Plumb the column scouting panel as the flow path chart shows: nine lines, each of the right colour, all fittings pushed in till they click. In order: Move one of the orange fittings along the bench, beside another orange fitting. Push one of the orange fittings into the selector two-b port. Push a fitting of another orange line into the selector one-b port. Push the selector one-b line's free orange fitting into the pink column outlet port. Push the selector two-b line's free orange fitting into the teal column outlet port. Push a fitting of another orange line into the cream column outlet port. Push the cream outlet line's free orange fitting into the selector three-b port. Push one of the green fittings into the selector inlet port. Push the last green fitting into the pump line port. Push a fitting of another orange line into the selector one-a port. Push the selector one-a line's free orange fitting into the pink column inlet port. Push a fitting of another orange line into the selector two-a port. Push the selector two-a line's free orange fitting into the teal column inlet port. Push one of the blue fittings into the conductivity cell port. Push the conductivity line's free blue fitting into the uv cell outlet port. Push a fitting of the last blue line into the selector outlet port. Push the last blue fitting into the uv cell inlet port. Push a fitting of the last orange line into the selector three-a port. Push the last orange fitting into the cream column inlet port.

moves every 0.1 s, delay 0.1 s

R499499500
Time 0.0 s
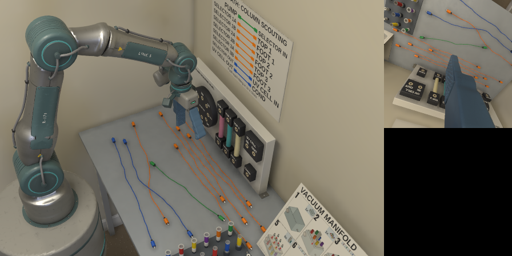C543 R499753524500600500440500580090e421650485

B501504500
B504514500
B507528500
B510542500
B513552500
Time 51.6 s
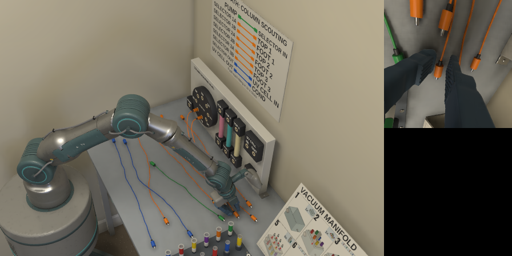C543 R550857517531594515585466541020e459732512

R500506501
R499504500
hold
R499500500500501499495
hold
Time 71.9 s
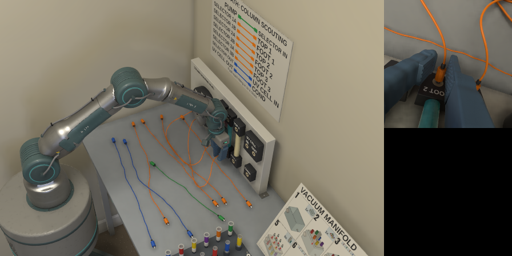C543 R534847579508600506447500585019e454732547

R499504500508496487500
R500503499508497488500
R500501499505498492500
hold
hold
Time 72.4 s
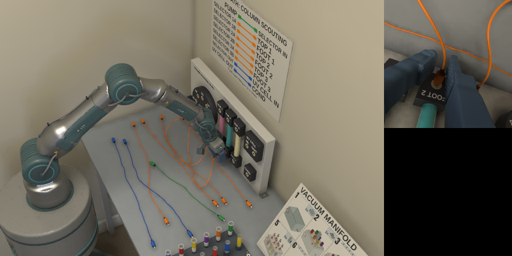C543 R534849578525595517443500582019e450726544

hold
R498498500499501502496
R498498500498502503481
R499498500
R499498500499501501500
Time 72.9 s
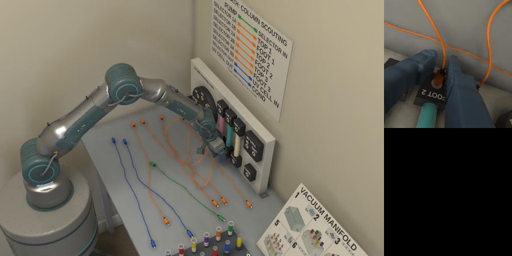C543 R534849579523596516444500583013e450726544

hold
hold
R500498501499504502500
R501498502498507503500
R503498502498505502500
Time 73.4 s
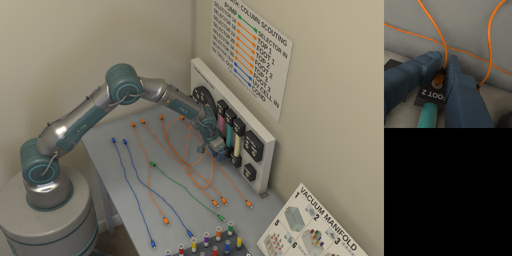C543 R534849579521597513448500585012e451727545

R504498503499502501500
R506498503500501501500
R507498504500500501500
R508498504500500501500
R509498505499500501500
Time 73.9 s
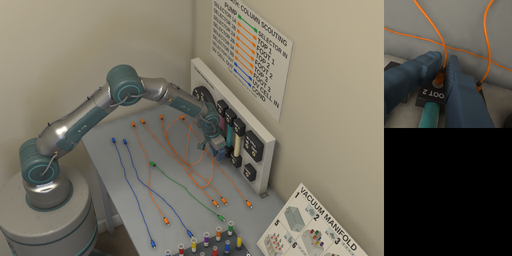C543 R535848579518598510450500587012e452729546

hold
R506498503500500500500
R503498501
R501498500
hold
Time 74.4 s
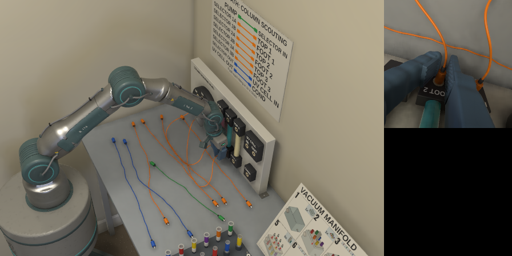C543 R535848579516598509451500587012e453730547

hold
R499498500500500500500
hold
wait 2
R499498500500500499510
R499498499500500499507
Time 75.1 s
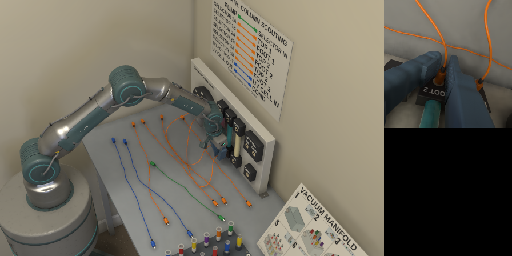C543 R535848579516598509451500587012e452730547

R499498499500500500500
hold
R498498500
R496495500500500499500
R493490499
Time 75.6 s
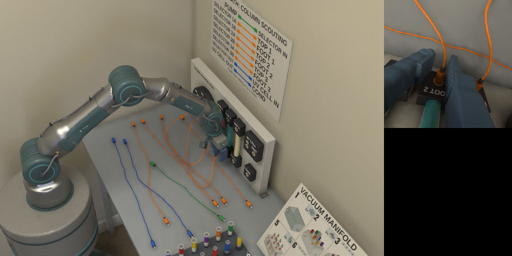C543 R535848579516598509451500587022e452730547

R486481495
R481473490501500500494
R489476479502500499500
R503486467502500499500
R518499459503500499500
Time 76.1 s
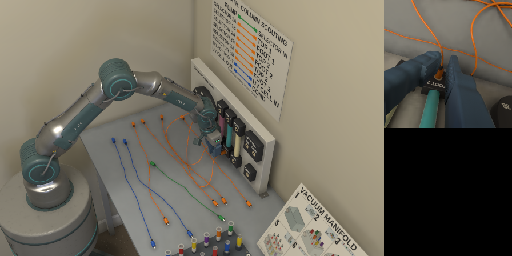C543 R530838573518598511451499587013e446719540

R526506457504501499500
R530510456505501499500
R531510457505501498500
R531509457504501498500
R530507457504501498500
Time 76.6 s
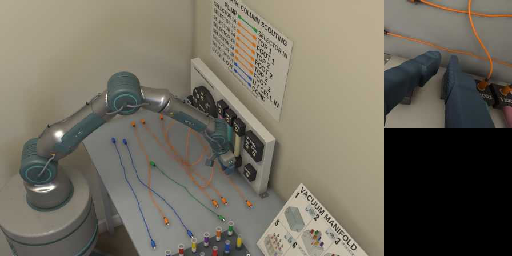C543 R545842550520596519451493587013e456728526

R530505458505501497500
R530504460505501497500
R527504467504501498500
R522506476503501498500
R515508488
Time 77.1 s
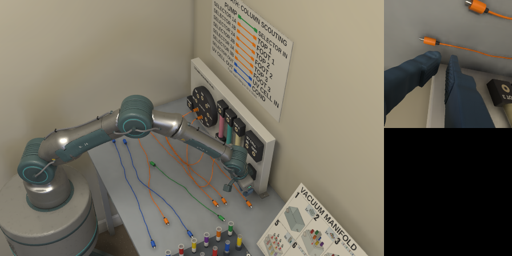C543 R561846529523594527452487587013e464740514

R507509497501500499500
R502506502
hold
hold
hold
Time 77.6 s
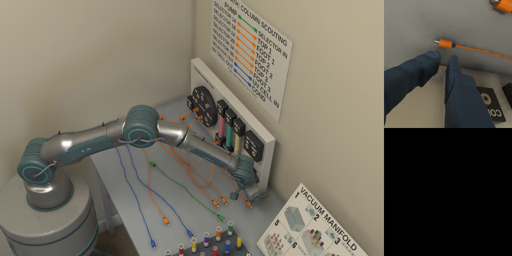C543 R565850527524593528452486587013e466744513

R501503502
R503508505500499500500
R504510506500498500500
R504509506
R502509504
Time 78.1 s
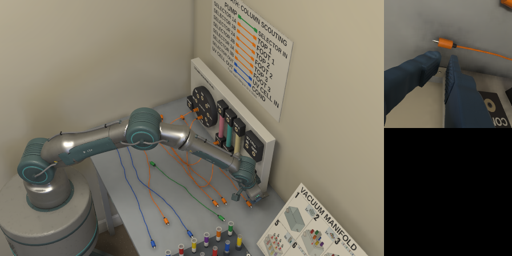C543 R567854530523593529451486586013e468748514

R501508503
R500506502
R499504500
R495501498
R491499496
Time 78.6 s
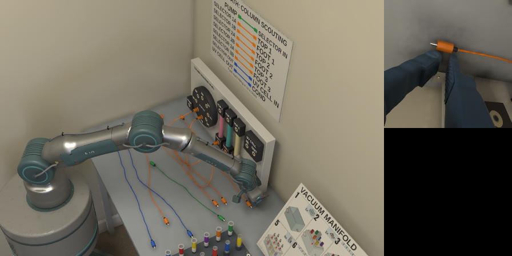C543 R567858530523593529451486586013e469751515

R484498493
R479498490
R477498489
R478498490
R479499491
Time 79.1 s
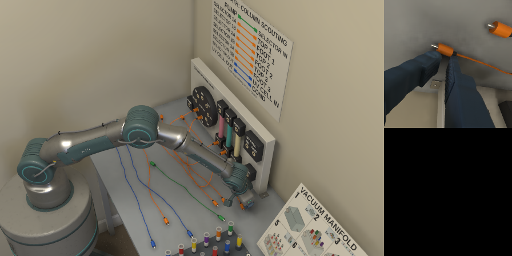C543 R559857526524593529451486586013e466743513

R480501492
R484501494
R488501496
R493496498
R495490499
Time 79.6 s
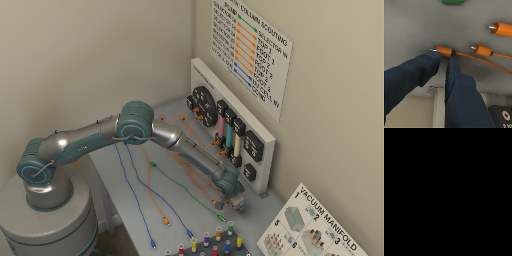C543 R551857522524593528451486586013e462737510

R496486499
R494486499500502501500
R493489498501508502500
R493491498502513503517
R492493497503517504500
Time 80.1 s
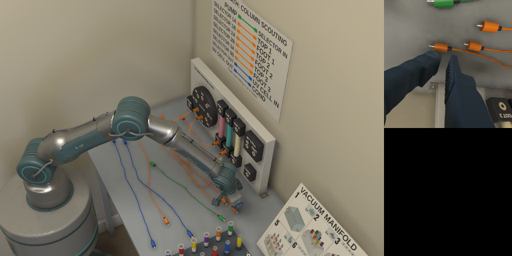C543 R548852522524593528458484589013e459733510

R491493496503518504500
R490494496503518504500
R490494496503518504500
R491494497504519504500
R490495497504519504500
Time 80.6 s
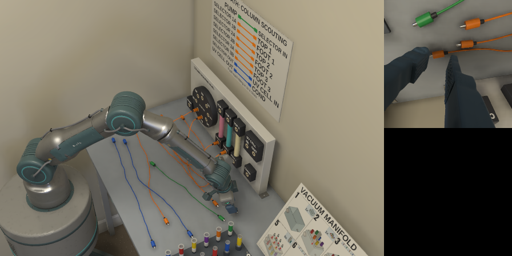C543 R544849520525593525491476597030e456728510

R491495496503518504500
R490495496503518504500
R490495496504518504500
R490495497504518503500
R493496499503518503500
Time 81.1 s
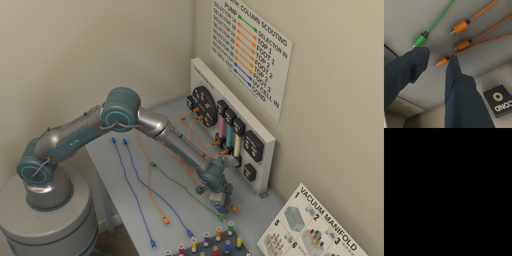C543 R540847518527594523526470592030e453723510

R497498501503519504500
R502499503504519503500
R506501504504518503500
R507501505504518503500
R507502505504518503500
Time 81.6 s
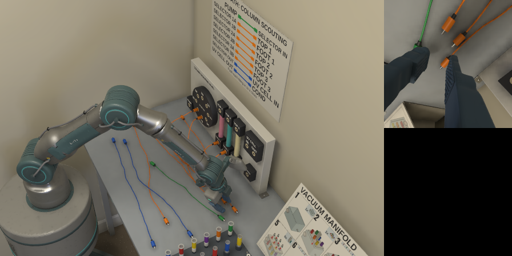C543 R541847519528594520558467575030e452723511

R506502505504519502500
R507502505504518502500
R507502504503516502500
R506504504503513502500
R505505503502508501500
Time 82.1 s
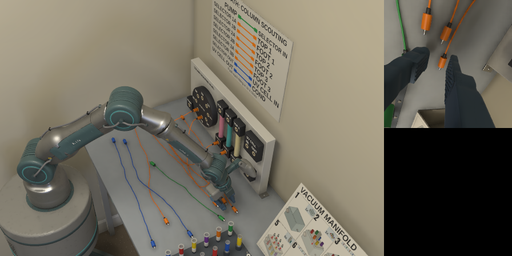C543 R545849521529594517580466550030e454725513

R504505503
hold
R499500501500500499500
hold
hold
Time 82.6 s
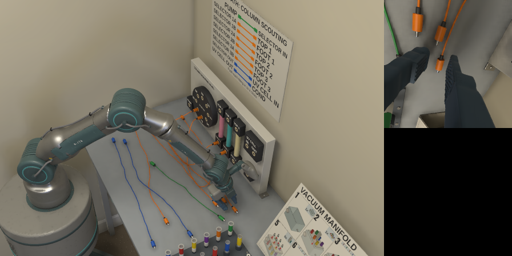C543 R547852522530594517582466545030e456728514

R504502495498499504500
R508505490495498508487
R510508488494498509500
R509507490495498508500
R508506491496498506500
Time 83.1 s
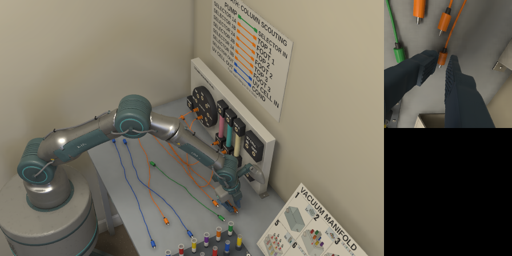C543 R550855518519597512584478549017e461734514

R506506493497499505500
R503507496
R500508499
R499506500
R498504501500499499500
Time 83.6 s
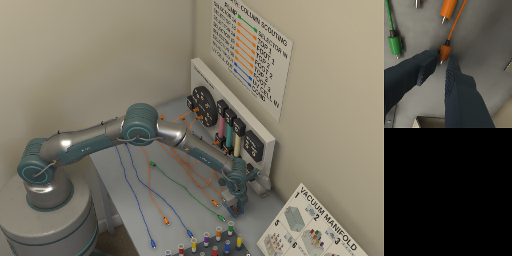C543 R553859516513599509585484551017e466742514

R499501501503499495500
R499499502505500491500
R496499505504501493500
R493499509
R492499512500500499500
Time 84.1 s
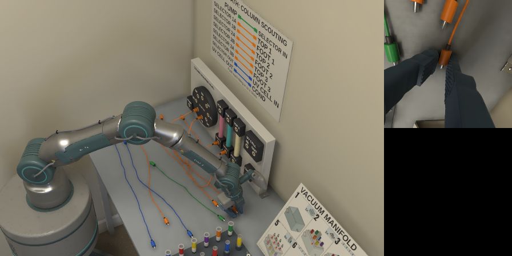C543 R552860517522597513583474550017e464739513

R491499513
R491499514
R491499513501500500500
R495499508503504496500
R498500502504507493500
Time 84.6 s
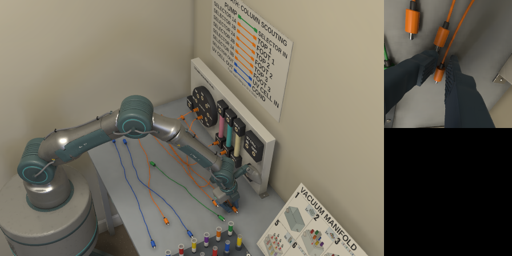C543 R548860523523596514583473550017e462736516

R498500500503505495497
hold
hold
hold
R499500500500500500495
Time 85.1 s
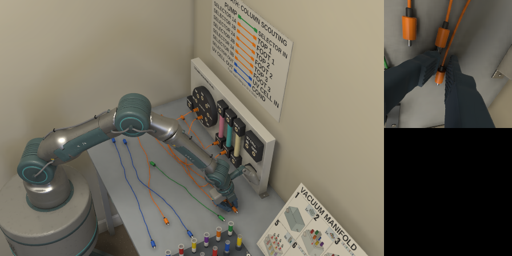C543 R548860523530594516583466544014e460734515

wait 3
R499500500500500500497
hold
hold
R497494499500500500494
R494488498500500500494
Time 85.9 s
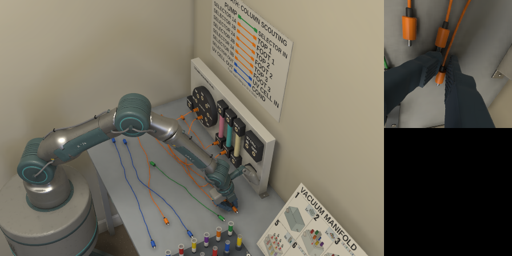C543 R548860523530594516583466544012e460734515

R489483496498497500494
R484482494497492500500
R480484493495487500500
R479487493494484500500
R478488495494483500500
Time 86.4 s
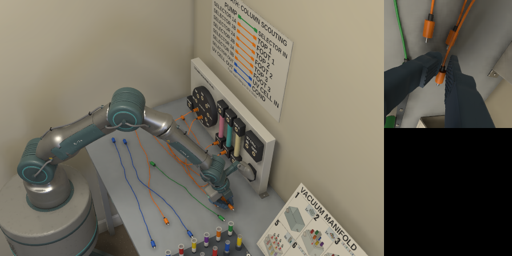C543 R542853521528595515578468554011e455726515

R477489497494482501500
R476489499494482501500
R477490502494482501500
R479490507494482501500
R481491512494482501500
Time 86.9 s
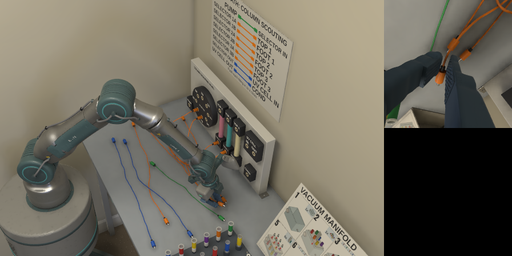C543 R529848520523597512553477582011e447717516

R485493517495482501500
R491493521495481501500
R495495523495481501500
R498496524495482501500
R500498523496482501500
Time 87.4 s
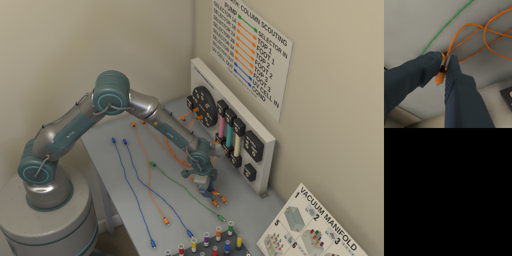C543 R524845529518598509525486596011e445715521

R502498523496482501500
R502499523497482501500
R503499523497481501500
R504499523497481501500
R505500523497482502500
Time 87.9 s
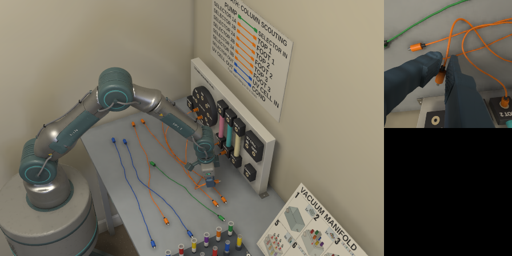C543 R526845543512599507488494599011e448719529

R506501523497482502500
R507501522497482501500
R508501521497482501500
R509500521498484501500
R511501520499489501500
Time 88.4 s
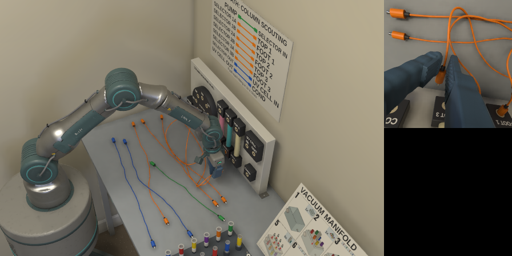C543 R530846554508600505458499591011e451724535

R512501518499495500500
R511500514
R509499510
R505498505
hold
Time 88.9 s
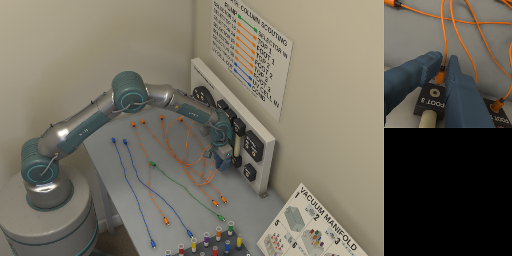C543 R537847562506600504449500586011e456731539

R499499500500499500500
hold
hold
R502498502
R505498504
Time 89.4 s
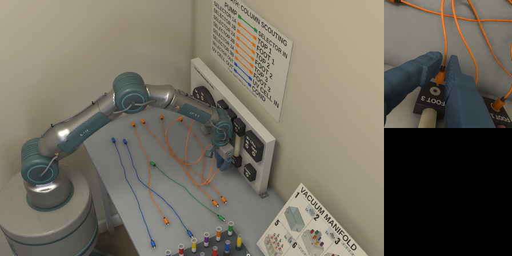C543 R537847562506600504449500586011e456731539

R506499504
R505499503
R503498503
R502498503
R503498503
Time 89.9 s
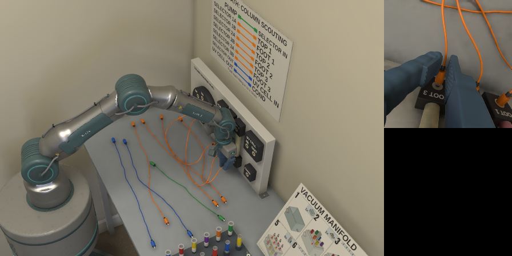C543 R540847564506600503449500586011e458734540

R503498503
hold
R502498502
R501498501
R499498500500500499510
R499498500500500499508
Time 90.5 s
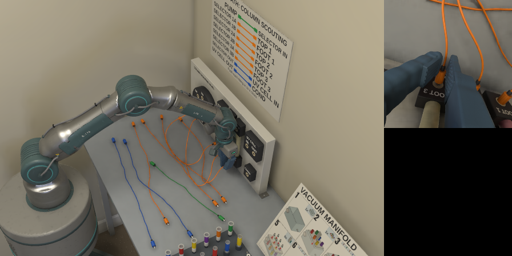C543 R541847564506600503449500586011e458735541

hold
hold
R499499500501500499500
R499501501504499495500
R499503502506497491500
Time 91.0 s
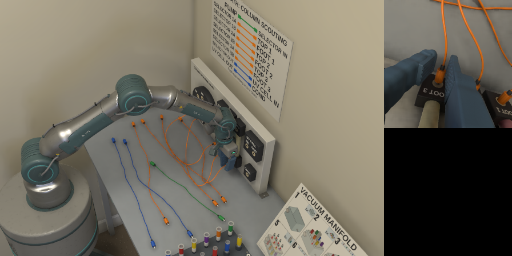C543 R541847565507600505449500586019e457733540

R499503501507496488500
R500503500507497489500
R500501499505498493500
hold
R500498500500500499500
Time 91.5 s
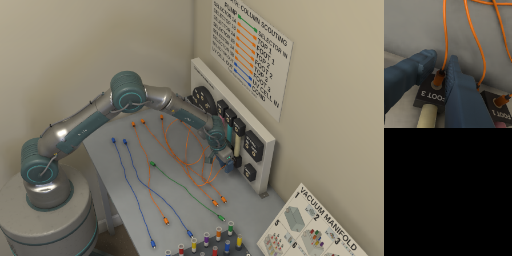C543 R542849565523596516444500583019e454728537

R499499500
hold
R498499500500500500496
R499498500499500501500
R499497499498500503481
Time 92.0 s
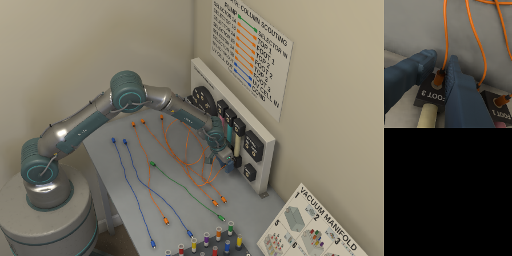C543 R542849565523596515444500583017e454728537

hold
hold
hold
hold
R500498501499504501500
R501497503499507502500
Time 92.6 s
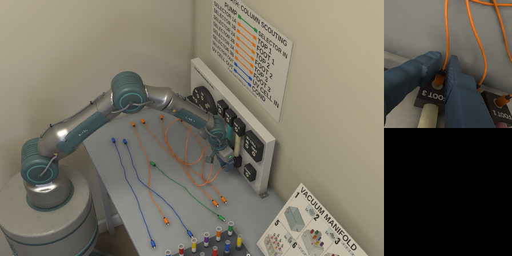C543 R542849565520597514445500583012e455729538

R503497503499506502500
R505497503499502501500
R506497503
R507498504499500500500
R508497504499500501500
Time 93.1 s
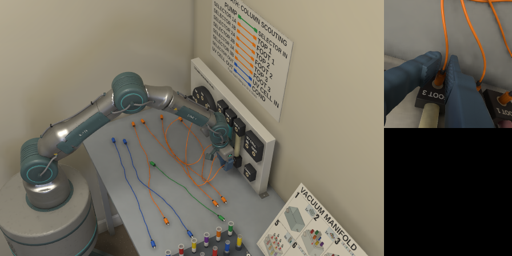C543 R542849565517598510450500587012e456731539

R509497504
R509496504500500500500
R506496502499500500500
R504496501
R502496500500500498500
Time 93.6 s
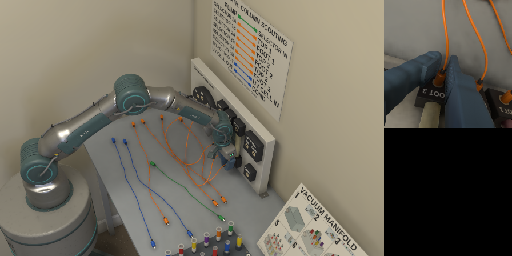C543 R542849566513599508450499587012e457733540

R501496500501500498500
hold
hold
R498498500500500500500
hold
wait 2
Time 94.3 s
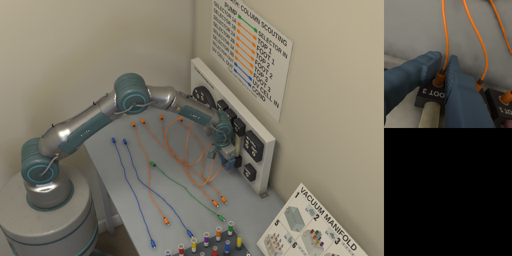C543 R543849566514599509450500587012e457732540

R498498500500500500510
R498498500500500500507
hold
hold
R499498499
R496495498500500499500
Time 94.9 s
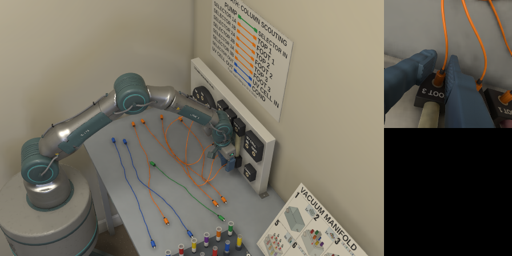C543 R542849566514599509450499587019e457732540

R491490496
R481484492
R472481491500500499534
R465481498499497500500
R462483508498492500500
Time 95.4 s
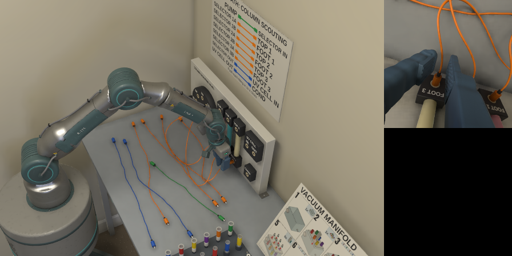C543 R535843563515598509450500587019e451724538

R462486516497486501500
R463488519497482501500
R464489521496481501500
R464489523496481501500
R464490526497481501500
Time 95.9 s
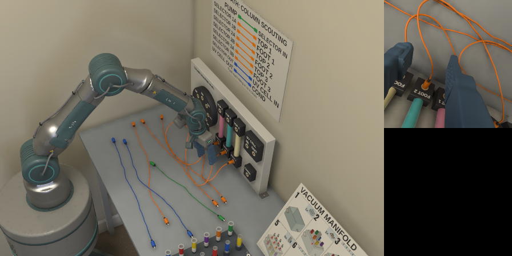C543 R514836572513599507427505568053e436711542

R466491527497481501500
R468493528497481501500
R469494530497481502500
R470495531497481502500
R471496532498481501500
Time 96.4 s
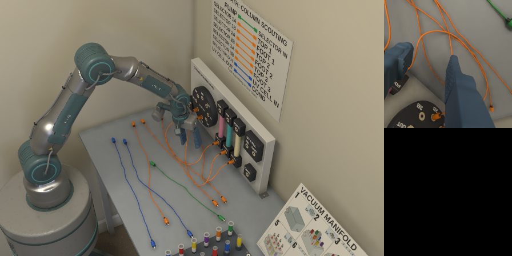C543 R499833585510599505409507542053e429708547

R472497533498481501500
R474498534498480502500
R477501536498480502500
R479503537498481501500
R481505537498481501500
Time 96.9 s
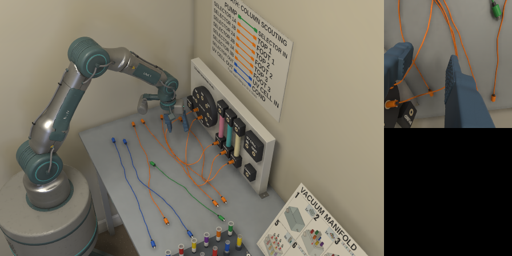C543 R485832604506600503400506506053e423708556

R484506538499481502500
R490511538499481502500
R495514538499481502500
R500518536499481502500
R504521534500481502500
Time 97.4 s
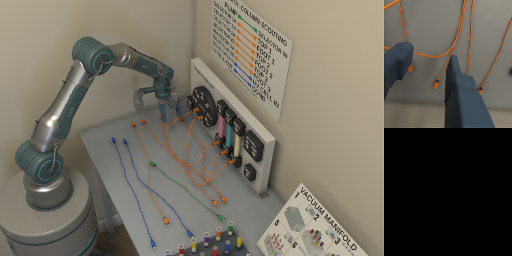C543 R478839627502600501406502467053e425719572

R507523529500485501500
R508523523500489501500
R507520515501494500500
R506515507
R503507502
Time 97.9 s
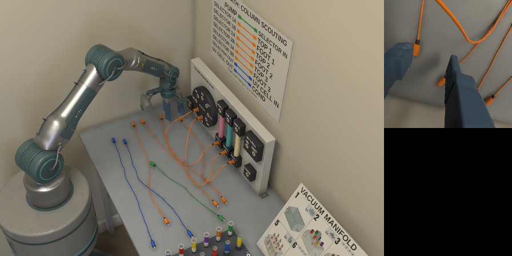C543 R482851640500600500415499447053e431733581

hold
hold
R500499499500500500500
R500499499
R502501501500501500482
